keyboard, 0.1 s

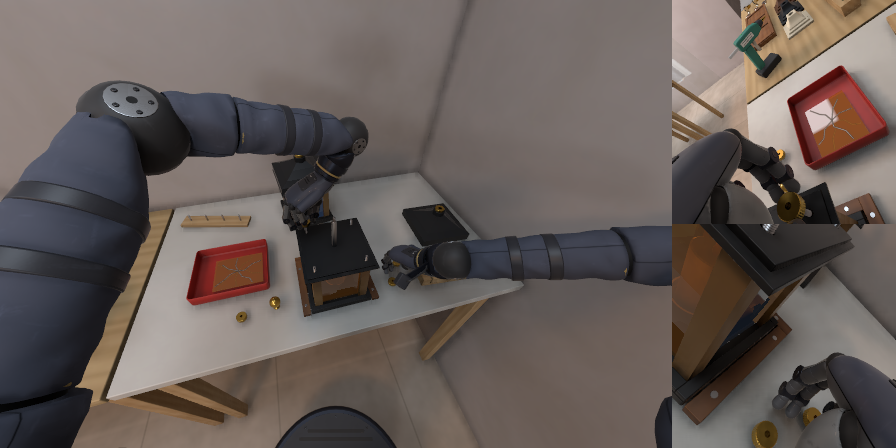R 163 550 347, 0 100 1, -45 0 89, 37, tips 14 21 125, 23 72 126, 6 73 125, -10 41 65, -21 39 59. L -76 385 398, 0 100 0, 92 0 39, 20, tips 15 -28 124, 24 -63 126, 6 -63 125, -10 -41 61, -21 -40 55. Base. Head 0 45. Camera 590, 0 70 71, 100 0 0

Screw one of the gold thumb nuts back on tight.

R> x1 L> d1 f3 x15
